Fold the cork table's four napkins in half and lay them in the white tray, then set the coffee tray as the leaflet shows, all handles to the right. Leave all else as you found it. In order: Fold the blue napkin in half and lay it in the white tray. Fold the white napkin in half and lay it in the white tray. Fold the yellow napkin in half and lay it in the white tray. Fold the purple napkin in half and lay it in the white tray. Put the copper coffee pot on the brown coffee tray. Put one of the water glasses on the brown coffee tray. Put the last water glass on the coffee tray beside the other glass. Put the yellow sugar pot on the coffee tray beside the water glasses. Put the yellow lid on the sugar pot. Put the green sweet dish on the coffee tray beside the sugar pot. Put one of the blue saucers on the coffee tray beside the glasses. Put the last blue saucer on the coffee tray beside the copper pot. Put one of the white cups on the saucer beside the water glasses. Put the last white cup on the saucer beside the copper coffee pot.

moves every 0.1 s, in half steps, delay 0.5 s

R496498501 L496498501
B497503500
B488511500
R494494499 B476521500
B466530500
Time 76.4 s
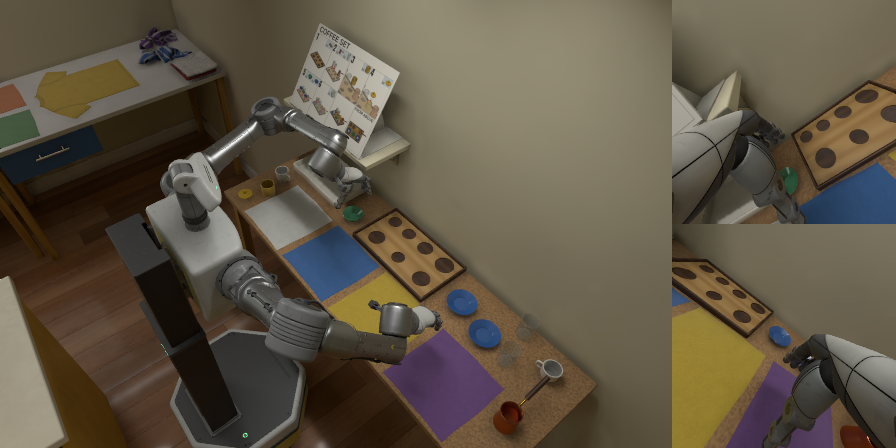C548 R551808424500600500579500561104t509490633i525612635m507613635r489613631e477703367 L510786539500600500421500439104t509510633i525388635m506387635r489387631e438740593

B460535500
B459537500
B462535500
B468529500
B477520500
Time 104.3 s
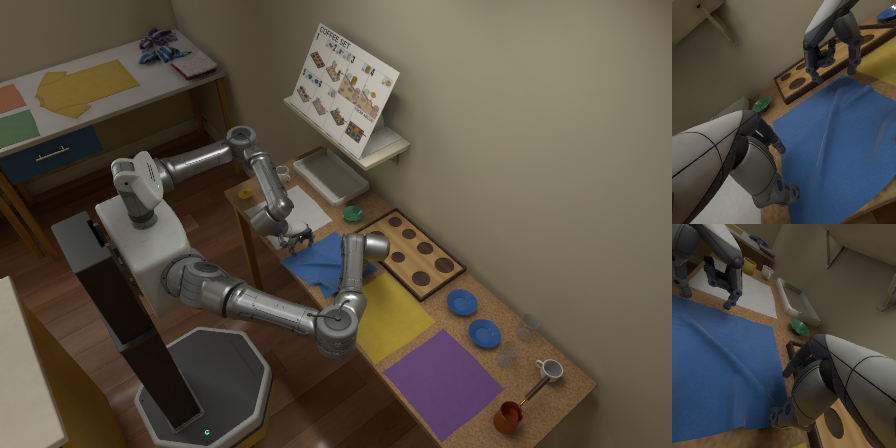C548 R516830508497600502492497600031t513518634i516584635m507547580r489543571e495765400 L465831522504600498424502435032t513482634i516416635m507453580r489457571e412764586

R482498483498534502500 L514496509
R483498485500534500500 L514498509498502498500
R480498483500534500500 L514502509
R483498485500534502500 L512508510
R485498487500534502500 L507512507
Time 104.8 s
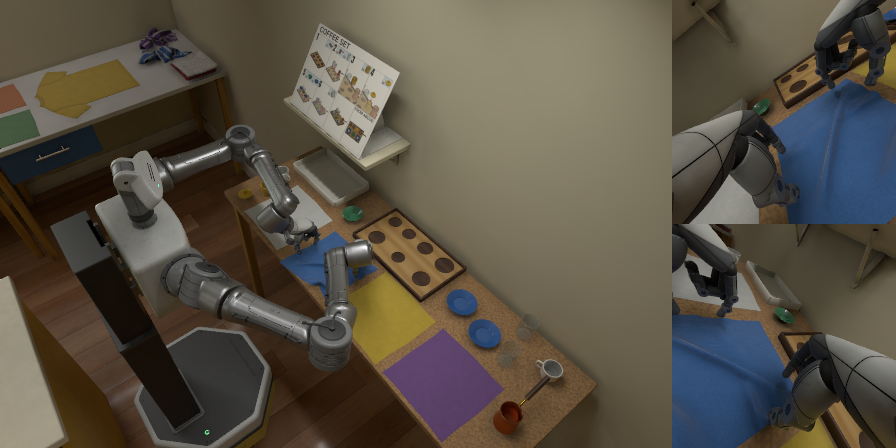C548 R512830504496600504524497597031t513518634i516584635m507547580r489543571e491764392 L470831525505600497424501435032t513482634i516416635m507453580r489457571e411764587

R485502487498532502500 L503516504
R486504489498530502500 L500516502
R488514490500520500500 L498516502
R491526494500508500500 L498514500
R493528495 L498510498
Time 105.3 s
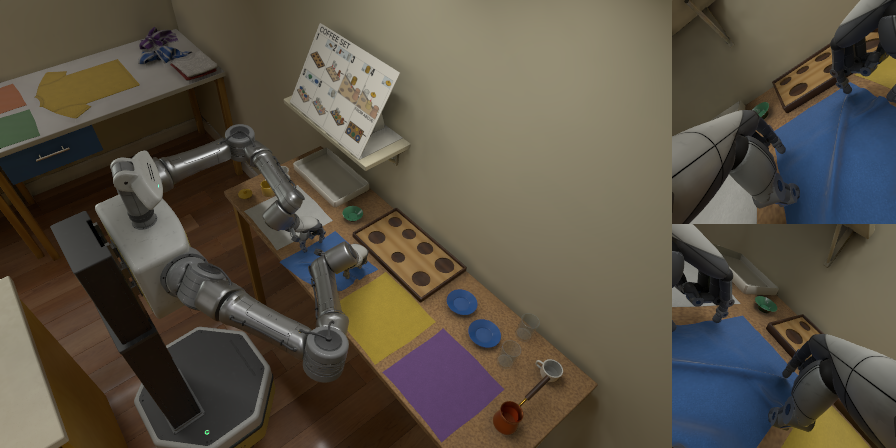C548 R508830499496600505554498584031t513518634i516584635m507547580r489543571e488767387 L474831527505600496424501435032t513482634i516416635m507453580r489457571e410764588

R496522499 L498506500
R496514501 L496504501
hold
hold
L498498500
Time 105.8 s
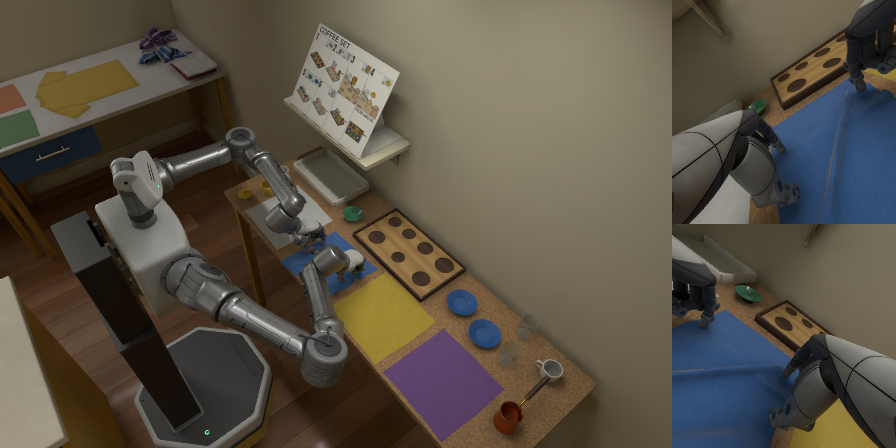C548 R505833496495600506571499570031t513518634i516584635m507547580r489543571e487772386 L475836528505600496424501435032t513482634i516416635m507453580r489457571e410767587

hold
L498500500
R498500500
R496502501 L498502500
hold
R498500500
R498500500 L498504500
R498502500
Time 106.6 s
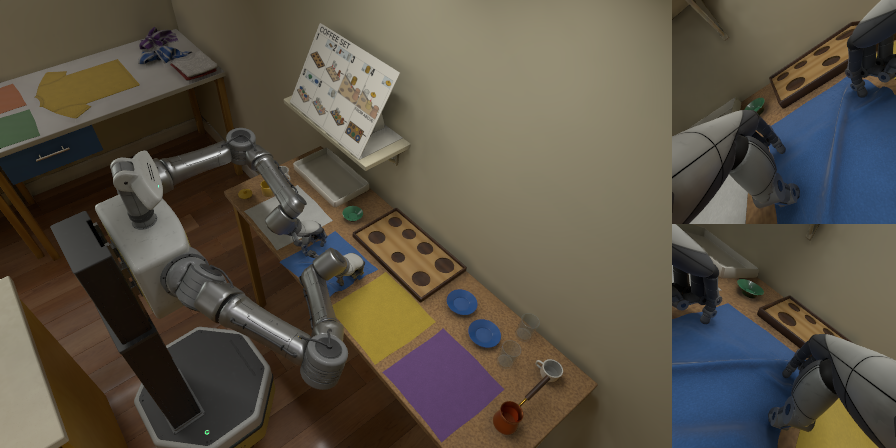C548 R505837496495600506571499571031t513518634i516584635m507547580r489543571e487774386 L475837528505600496424501435032t513483634i516416635m507453580r489457571e410767587

Rt500499500
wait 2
Rt500499499 L498502498
hold
R498502500 Lt500499499
Ri501500500
hold
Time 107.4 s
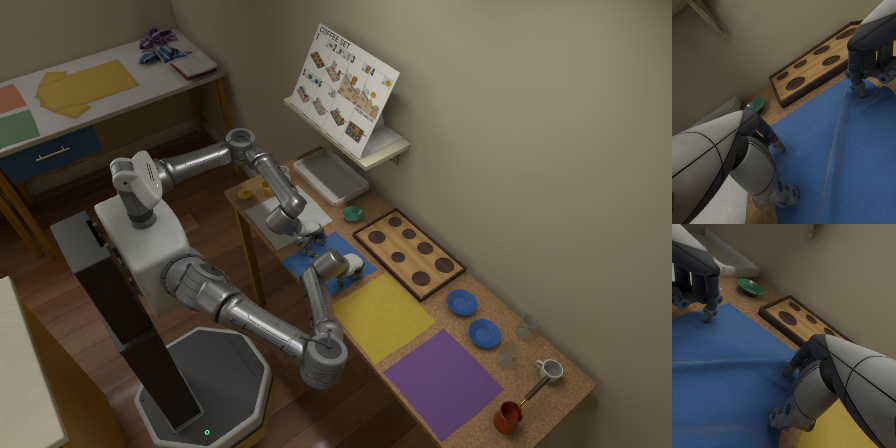C548 R504837496495600506571500571032t513518634i516584635m507547580r489543571e487775387 L475837528505600495424501435033t513483634i516416635m507453580r489457571e410768587

Rt500500501
Lt500500501i500501500
R498502498t501503501i500496500 L498502500t500497501i500504500
R498504498t501506500i500493500 L498504500t501493500i500507500
Rt502509500i500490500 Lt501490500i500510500
Rt502511500i500490500 Lt502489500i500511500
Rt501503500i500495500 Lt500501500i500505500
Ri500499500 Li500504500
Rt501509499i500494499m500500499r500500499 Lt501493499i501504499
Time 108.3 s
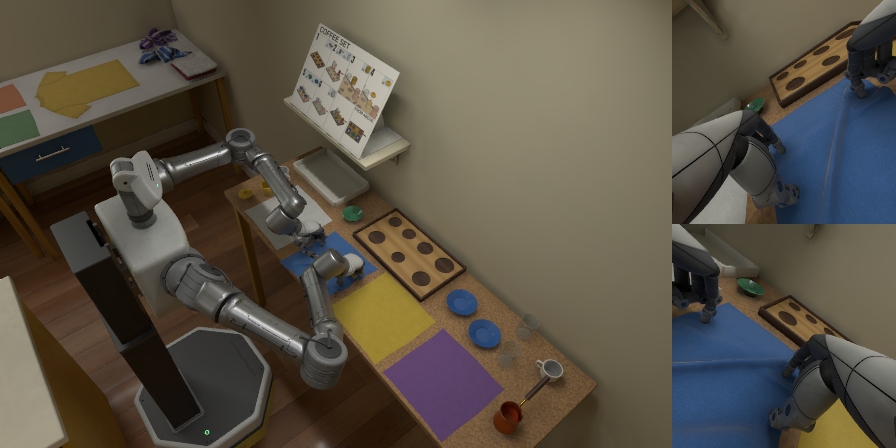C548 R504838496495600506571500571030t513518634i517582635m507547580r489543571e487775387 L475837528505600496424501435031t513482634i516418635m507453580r489457571e410767587

Rt501515497i501489497m500500496r500500497 L498504500t501486498i501509498m500500497r500499497
R498502500t502519496i502487496r500500497 Lt502481497i502513496r501500497
Rt501518496i501491497m500500497r500500497 Lt501483497m500500496r500500497
Rt500509499i500495499m500500497r500500497 Lt501487498i501506499m500500497r500500497
R498500500t499504500i500497500m500500497r500500497 Lt500491499i500503500m500500497r500500497
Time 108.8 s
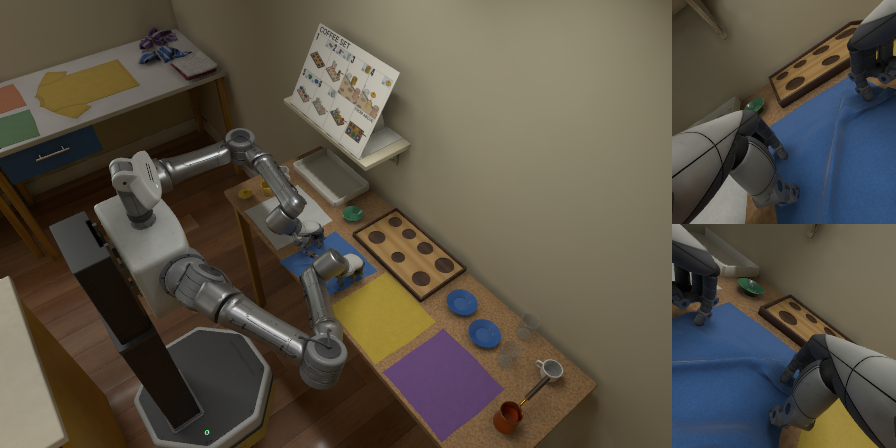C548 R504838496495600505571500571024t513519634i517572635m507547580r489543571e487775387 L475837528505600495424501435025t513482634i516429635m507453580r489457571e410768587

R496502501t499503500i500497500m500500497r500500497 L498502500t500493499i500503500m500500497r500499497
R496504501t499501500i500499500m500500497r500501497 Lt500496499m500500497r500499497
Rt499499501i500502502m500500497r500501497 Lt499498500i499499501m500500497r500499497
Rt499496501i499504502m500501497 Lt499501501i499497502m500500497
Rt499496502i499504502m500501499r500501499 Lt499503501i499496502m500499498r500499499
